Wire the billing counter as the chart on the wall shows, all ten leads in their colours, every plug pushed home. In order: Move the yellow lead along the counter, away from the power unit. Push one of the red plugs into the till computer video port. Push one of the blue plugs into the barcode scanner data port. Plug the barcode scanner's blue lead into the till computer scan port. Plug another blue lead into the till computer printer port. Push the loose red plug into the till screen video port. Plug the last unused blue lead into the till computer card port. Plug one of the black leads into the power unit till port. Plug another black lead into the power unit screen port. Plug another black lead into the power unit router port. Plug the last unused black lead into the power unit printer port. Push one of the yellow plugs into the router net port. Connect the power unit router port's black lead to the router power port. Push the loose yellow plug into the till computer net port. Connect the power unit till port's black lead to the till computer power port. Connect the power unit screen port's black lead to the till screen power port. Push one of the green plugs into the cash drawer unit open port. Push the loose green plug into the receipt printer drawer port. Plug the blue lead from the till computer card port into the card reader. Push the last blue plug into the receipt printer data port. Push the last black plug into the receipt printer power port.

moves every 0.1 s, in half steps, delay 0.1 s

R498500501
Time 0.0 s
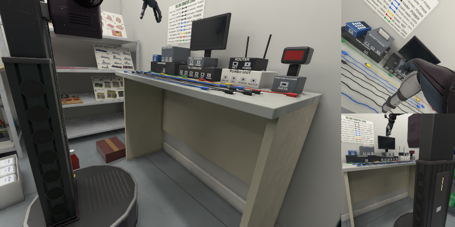C518 R468446496500600500585500553081t513490603i518589604m503590605r489590602l476588586e471383421

Rm500499500
Ri498500500m500484499r500491501l500498501
Ri496500500m500463488r500464495l502480506
Ri496500500m501452468r502446473l505455497
Ri497500500m502463463r502455456l506448474
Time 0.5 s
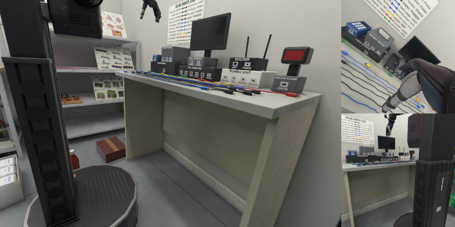C518 R468446496500600500585500553074t513490603i515589604m503563600r489567602l477577590e471383421

Rm502483472l504466460
Rr501496480l502488467
Rm500499494l500499487
Rm500500496r500500496l500500496
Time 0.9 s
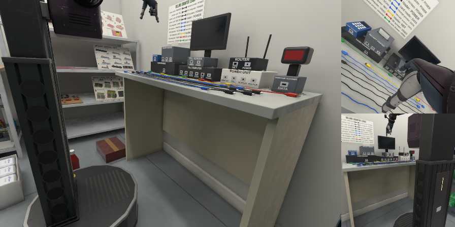C518 R468446496500600500585500553061t513489603i513589604m505537566r492533559l482532552e471383421

Rr500501496l500501498
hold
Re502492504
Re503484505
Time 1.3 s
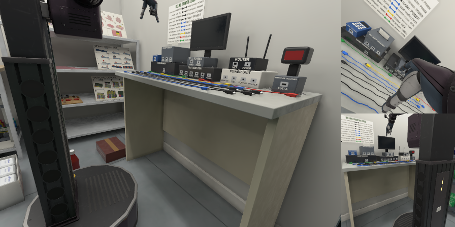C518 R468446496500600500585500553061t513489603i513589604m505537563r492534556l482533550e471383421

R498502501e502480510
Re502478510
Re503476512
Re504472514
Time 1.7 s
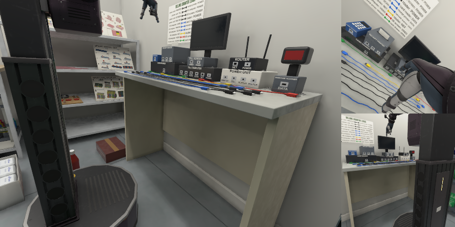C518 R468446496500600500585500553061t513489603i513589604m505537563r492534555l482533550e472380423

Re503470516
Re504468518
Re504466518
Re503468521
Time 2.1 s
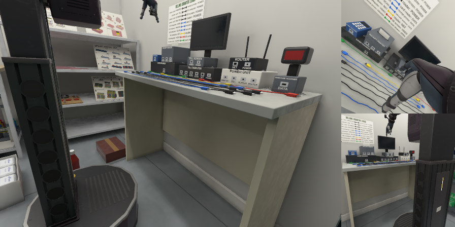C518 R468446496500600500585500553061t513489603i513589604m505537563r492534555l482533550e472374426

Re503468521
Re503470521
Re503470521
Re502472523
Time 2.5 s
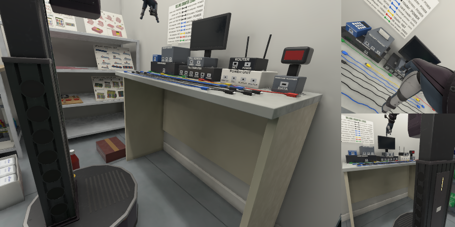C518 R468446496500600500585500553061t513489603i513589604m505537563r492534555l482533550e473368430

Re502472523
Re502474523
Re503476521
Re502480519
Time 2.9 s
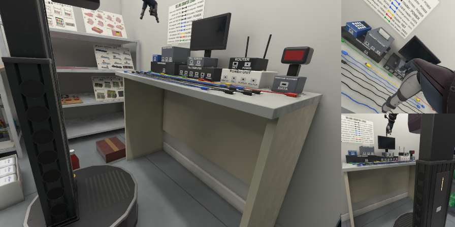C518 R468446496500600500585500553061t513489603i513589604m505537563r492534555l482533550e473363434

Re501484517
Re501486513
Re502488510
R499498498
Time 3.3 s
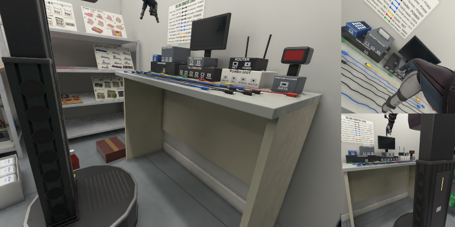C518 R468446496500600500585500553061t513489603i513589604m505537563r492534555l482533550e474359438

hold
hold
hold
R501512506503500501500t500502501i500498501e517516508
R505532511505500502500t500512501i500489501e540540510
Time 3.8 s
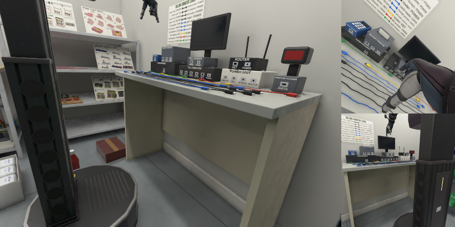C518 R468446495500600500585500553061t513489603i513589604m505537563r492534555l482533550e474358438

R513562518510498507500e564582514
R518588525513498509500t500513500i500487500e580618511
R522602529516498510500t500510500i500488500e583642503
R522606529518498509500t500512500i500487500e573656495
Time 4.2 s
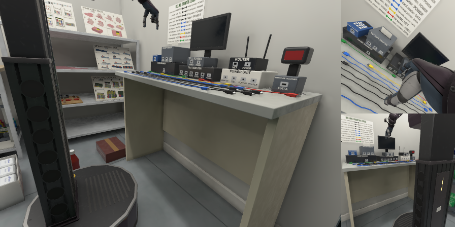C518 R470459500495600506584501554040t513503604i513575605m505537563r492534555l482533550e489379441

R522608529518500509500t500513500i500487500e559656484
R522606529518500509500t500511500i500489500e538644482
R521606530518498509500t500509500i500495500
R519600526517498508500t500499500e512636470
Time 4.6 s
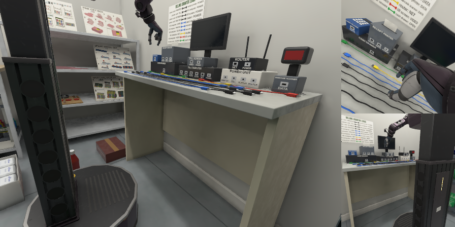C518 R474478505488598516584501554021t513515605i513561605m505537563r492534555l482533550e496402439

R515582522514498507500t501509498i501488497m500500499r500500499l500500499e506612471
R513556514509500505500t500502500i500498500m500500499r500499500l500499500e500574480
R506526508505500502500t501514497i501488497m500500499r500500499l500500499
R499510503t499498500i499504501m500500501r500500501l501500500
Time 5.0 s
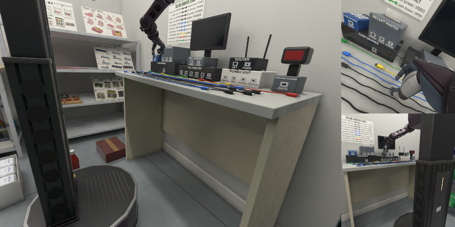C518 R478494510483596524583501555010t513522604i514553604m505537562r492534555l482533550e498422435

Rt499498501i499504501m500500501
hold
hold
hold
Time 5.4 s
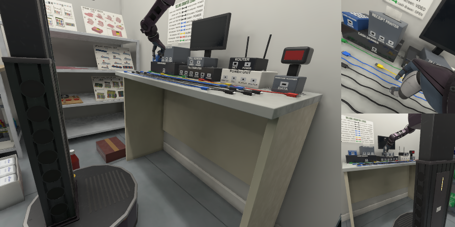C518 R478495510483595525584501555012t512522604i513557605m505537563r492534556l483533550e497424435

hold
hold
R496498502
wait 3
B501501504
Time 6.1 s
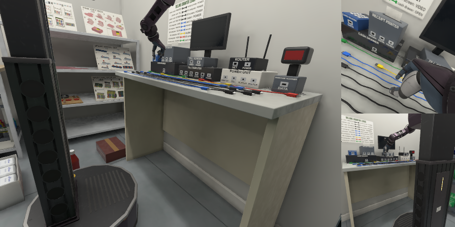C518 R478495511483595525584501555013t512521605i513557605m505537563r492534556l483533550e497423435

B503503515
R498500501 B506506530
B509508545
B511511557
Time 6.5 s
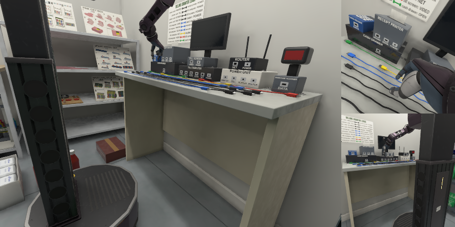C518 R472495517482595524580500560013t512521605i513557605m505537563r492534556l483533550e496423446

B513513565
B514514570
B514514570
B513513567
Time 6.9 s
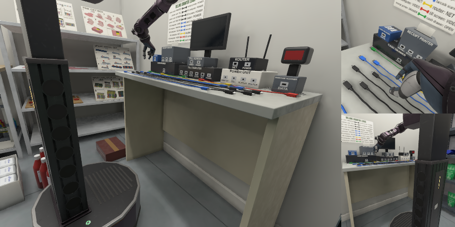C518 R453495538477595520567501575013t512521605i513557605m505537563r492534556l483533550e490423473

B511511558
B509509547
B507507533
B504503518
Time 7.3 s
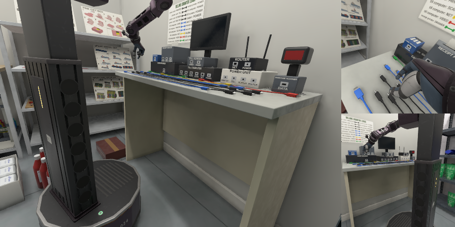C518 R435495551475595516555501584013t512521605i513557605m505537563r492534556l483533550e484423489

hold
hold
hold
hold
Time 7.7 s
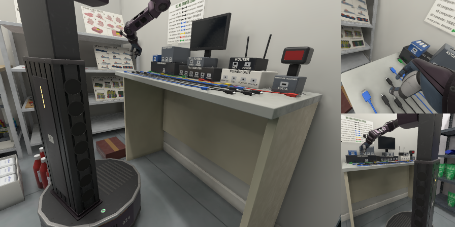C518 R432495553474595515552500585013t512521605i513557605m505537563r492534556l483533550e482423493

hold
hold
hold
hold
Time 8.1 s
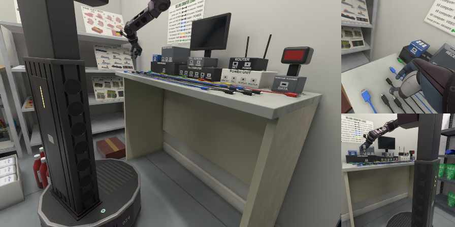C518 R432495553474595515552501585013t512521605i513557605m505537563r492534556l483533550e482423493

hold
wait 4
R515502495501504502500
R535506490504506503500
R567514482507512506500
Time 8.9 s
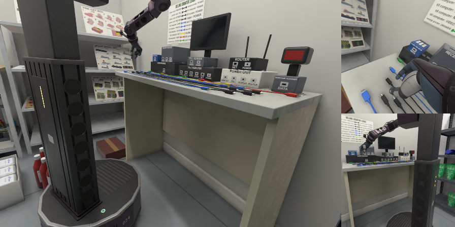C518 R434496552474595516553501585013t512521605i513557605m505537563r492534556l483533550e484424491

R591520477508518507500e560514450
R609522473509520509500e565512441
R613522472509522509500e565514432
R613522472509522509500e561518427
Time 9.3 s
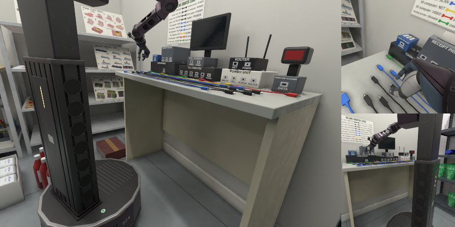C518 R452499549471593524562499578013t512521605i513557605m505537563r492534556l483533550e497427480

R611522473511522508500e553516429
R610526471511520508500e545516430
R606530468509520509500e538520429
R592540461509522509500e528530432
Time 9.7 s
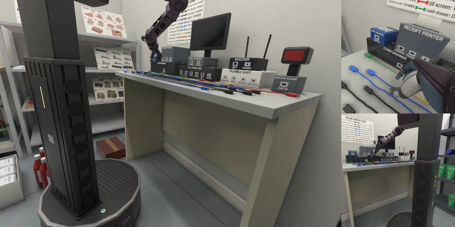C518 R474504544469589534573499568013t512521605i513557605m505537563r492534556l483533550e506430466

R576548455508522507500e518538434
R554546459507516506500e510534447
R532536470506510504500e503528463
R514520482
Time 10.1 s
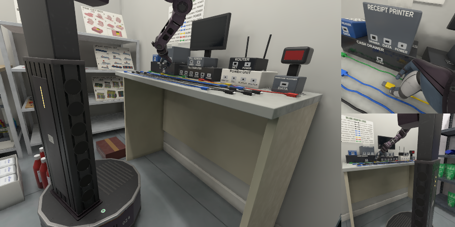C518 R488513536469585542581500559013t512521605i513557605m505537563r492534556l483533550e509437456

R503508492
R499500498500502500500
hold
hold
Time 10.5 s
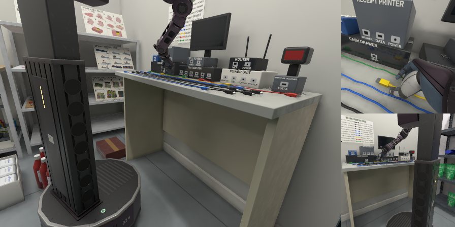C518 R490515535470585544582500557013t512521605i513557605m505537563r492534556l483533550e509438455

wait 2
R493504510500498500500
R487510519500496500500
R482520528499494498500
R482526528
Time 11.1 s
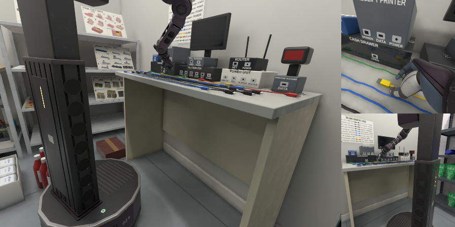C518 R488516537469585543581500558013t512521605i513557605m505537563r492534556l483533550e507439457

R485524520
R491516509
R496508502
hold
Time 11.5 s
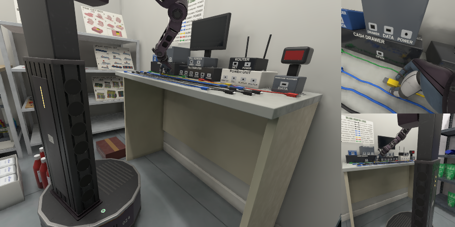C518 R486520540469585542581500559013t512521605i513557605m505537563r492534556l483533550e504442460

hold
R498500501500498500500
Rt500500499
hold
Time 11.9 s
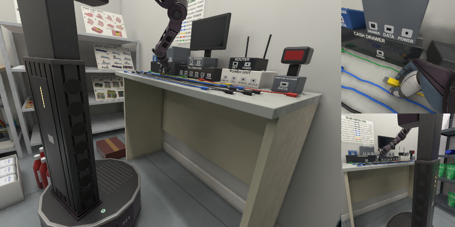C518 R486520540468585542580500560013t512521605i513557605m505537563r492534556l483533550e504442460

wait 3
Rt500503500i500495500
hold
Rt500503501i500495500
Rt500503501i501495500
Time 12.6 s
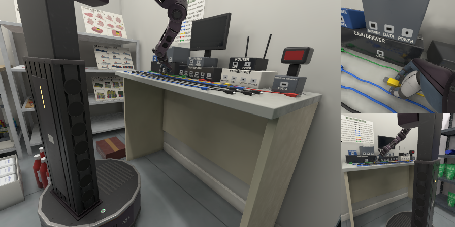C518 R486520540468585542580500560010t513523604i513554605m505537563r492534556l483533550e504442460

Rt500503500i501495500
Rt500505500i501495500
Rt500503499i500498499
Rt501509498i501492497m500500499r500500499
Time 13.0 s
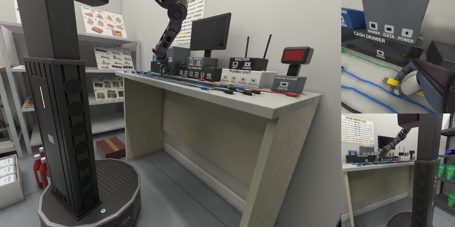C518 R486520540468585542580500560006t513525605i514550606m505537563r492534556l483533550e504442460

Rt501515495i502486494m500500497r500500497l500500498
Rt502519493i503482492
R496496500i503483493m500500497
R492488502i503483493m500500497r500500498l500500498
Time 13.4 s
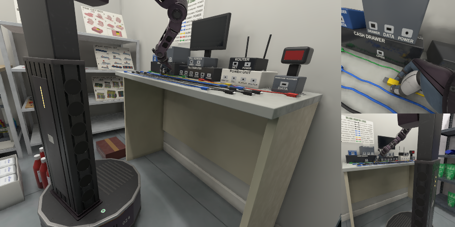C518 R486520540468585542580500560003t513527604i513549605m505537560r492534553l482533548e504442460

R486478509r500500498
R478468519i503482493m500500497r500500498l500500498e502480519
R467468538e491482537
R457476560500502500500t501517494m500500497r500500498l500501498e472488557
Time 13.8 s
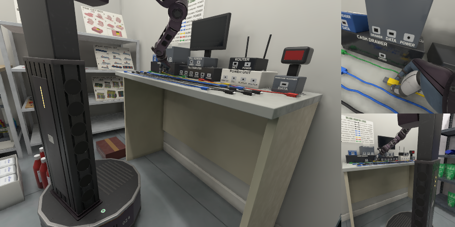C518 R484517542468585542580500560003t513527604i513549605m506537557r492533551l482533546e504440461

R451488578
R448498586
R452504577m500500498r500501498l500501498
R461512558
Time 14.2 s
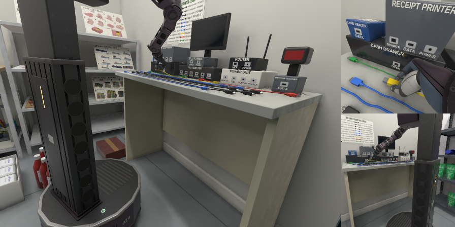C518 R476514556468585542580500559003t512527604i513549605m506537555r492533550l482534545e496440474

R472520540
R479524525e458518524
R485522516t502517494i503482492m500501499r499501499e466514518
R489518510e475512512
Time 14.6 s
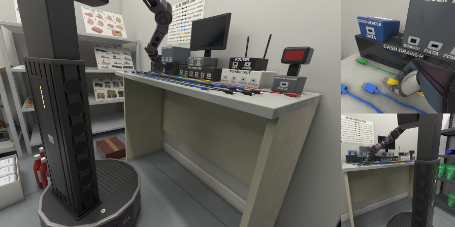C518 R470518565468585542580500559003t512527604i513549605m506537553r492534548l482535543e486443481

R492510506e485510505
Re493504503
R496500502
hold
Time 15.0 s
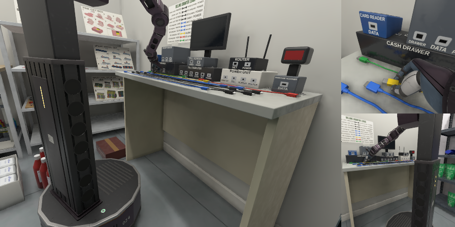C518 R468520567469585542581500559004t512527604i516549605m506538552r491535547l482535543e482445482

R497500499t504517494r500501500
hold
Rt502510497i500490496
Rt500501500i500499500r500499500
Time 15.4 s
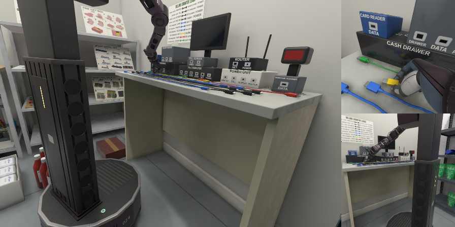C518 R468520567469585542580500559004t512527604i516549605m506538552r491536547l482535543e482445482

Rt499498500i500502500r500499500
Rt499496500i500503500
Rt500493500i500507500m500499502r500500501l500500501
Rt500493500i499507499m500499505r500500503l500499503
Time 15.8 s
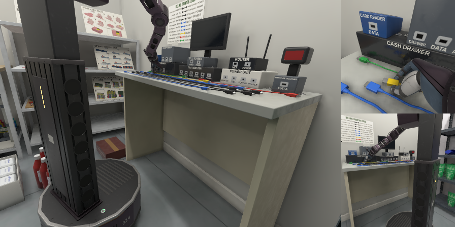C518 R468520567469585542580500559007t512525604i515552606m506538552r491535547l482535543e482445482

Rt501493500i498505500m500498506r500499503
Rm500499506r500499506l501498504
R497492499i498500500m500500505l500500503
R497478499t500501500
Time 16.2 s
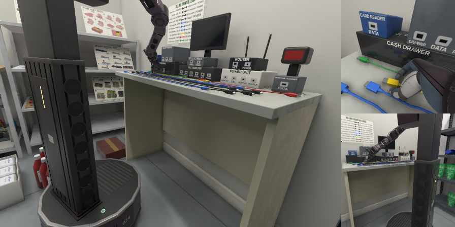C518 R468521567469585542580500559016t513518604i514558606m506536558r491534551l482534546e482445482

R498466501t500503500m500500502r500500502l500500501
R500462500l500500501
R499468498r500500501
R497480499
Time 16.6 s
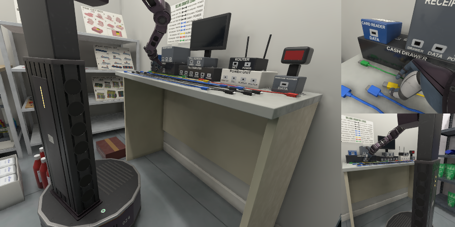C518 R468515567469585542581500559014t513520604i513558605m506536562r492534555l482534548e485442482

Rl501500501
hold
hold
R506492480t500491500i500509500l500499501e522490490
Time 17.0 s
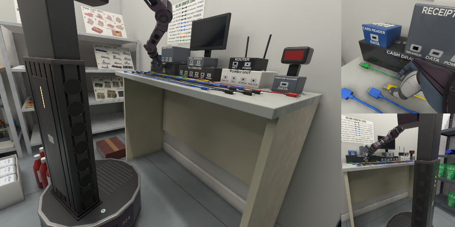C518 R468513567469585542581500559014t513521604i513558605m506536562r492534555l482534549e487440482

R516482455502502499500e546482472
R531476426
R544476409
R556484403e574480417
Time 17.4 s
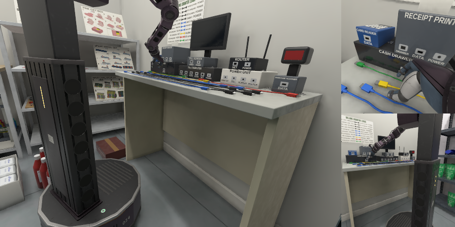C518 R473510557469585543581499558026t513512604i513566605m506536562r492534555l482533550e494438477

R564492401e568480413
R567498402498500501500e559482409
R567500402498502501500e551484406
R567500402e543484403
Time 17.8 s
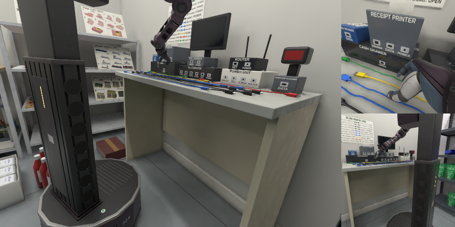C518 R488508536470585543582500558027t513512604i513567605m506536562r492534555l482533550e510434455

R567500402e536482402
R568500404e529480402
R570500403e522480401
R567500402500500500500e516478402
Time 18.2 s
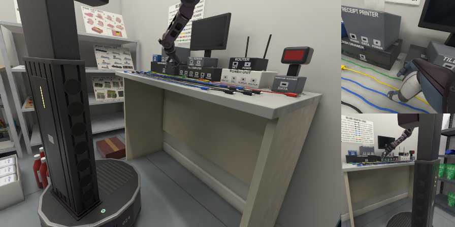C518 R500508519470585543582500558027t513512604i513567605m506536562r492534555l482533550e515431441

R570498403500502500500e509478401
R568498404e502478406
R568498404e496480407
R568500404e488488408
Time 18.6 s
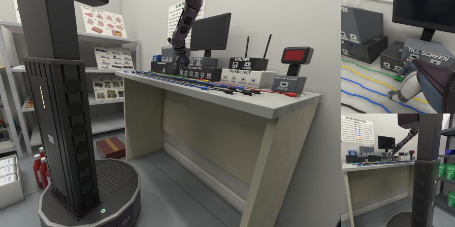C518 R516508498470585544582500557027t513512604i513567605m506536562r492534555l482533550e518426418

R570500403500502500500
R570500403
R569500411
R560506434
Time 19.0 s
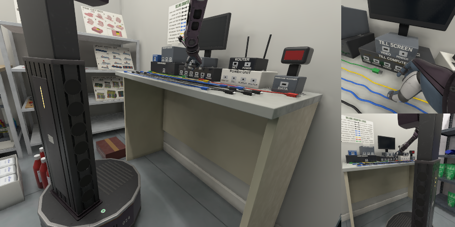C518 R528508481470585544583500556027t513512604i513567605m506536562r492534555l482533550e515424405

R552514460
R546520476
R546522476
R548522475499502498500
